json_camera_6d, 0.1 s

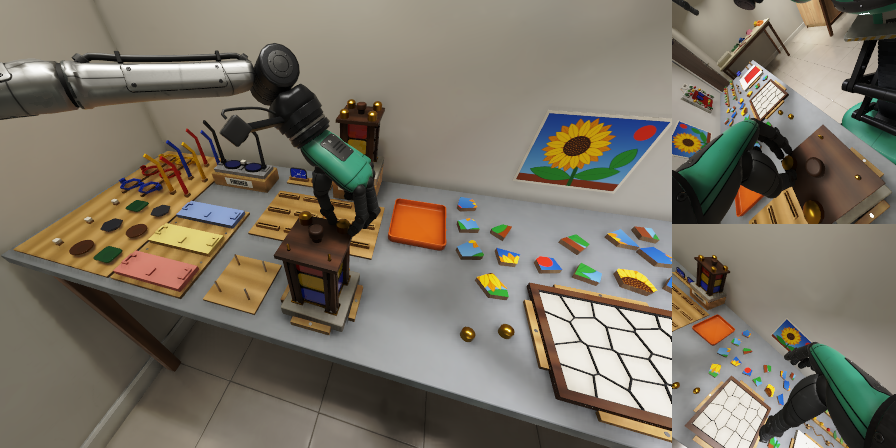R 411 -102 164, 2 73 68, 16 -68 72, 96, tips 15 -12 123, 21 106 124, 4 106 125, -13 107 122, -28 104 102. L 12 -4 425, 3 73 68, -89 -29 35, 23, tips 15 -28 124, 24 -66 125, 6 -66 125, -10 -40 66, -21 -39 59. Base. Head 9 33. Camera 464, -2 -74 -68
{"right": {"position": [0.411, -0.102, 0.164], "rotation": [-0.987, -0.089, 0.132, 0.157, -0.677, 0.719], "gripper": 0.096, "thumb": [0.015, -0.012, 0.123], "index": [0.021, 0.106, 0.124], "middle": [0.004, 0.106, 0.125], "ring": [-0.013, 0.107, 0.122], "little": [-0.028, 0.104, 0.102]}, "left": {"position": [0.012, -0.004, 0.425], "rotation": [-0.450, 0.616, -0.647, -0.893, -0.288, 0.346], "gripper": 0.023, "thumb": [0.015, -0.028, 0.124], "index": [0.024, -0.066, 0.125], "middle": [0.006, -0.066, 0.125], "ring": [-0.010, -0.040, 0.066], "little": [-0.021, -0.039, 0.059]}, "base": [0.000, 0.000, 0.000], "head": [0.151, 0.581]}

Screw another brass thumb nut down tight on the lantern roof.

{"right": {"position": [0.411, -0.102, 0.164], "rotation": [-0.987, -0.089, 0.132, 0.157, -0.677, 0.719], "gripper": 0.096, "thumb": [0.015, -0.012, 0.123], "index": [0.021, 0.106, 0.124], "middle": [0.004, 0.106, 0.125], "ring": [-0.013, 0.107, 0.122], "little": [-0.028, 0.104, 0.102]}, "left": {"position": [0.012, -0.004, 0.425], "rotation": [-0.450, 0.616, -0.646, -0.892, -0.289, 0.347], "gripper": 0.018, "thumb": [0.015, -0.031, 0.124], "index": [0.024, -0.063, 0.125], "middle": [0.006, -0.062, 0.125], "ring": [-0.010, -0.040, 0.065], "little": [-0.021, -0.039, 0.059]}, "base": [0.000, 0.000, 0.000], "head": [0.151, 0.580]}
